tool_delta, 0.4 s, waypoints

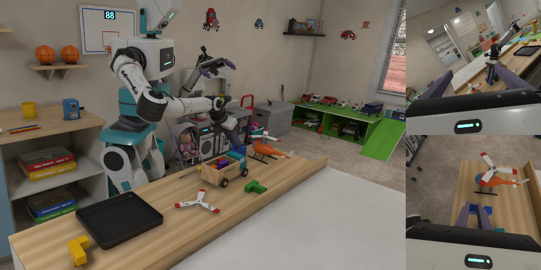R 173 474 1249, 47 77 44, 68 0 -73, 22. L 105 201 1518, 32 11 -94, -91 33 -27, 128. Base. Camera 574, 2 34 94, 100 -6 0

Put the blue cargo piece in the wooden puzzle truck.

R512528420472500533478 L501500500 B500500500
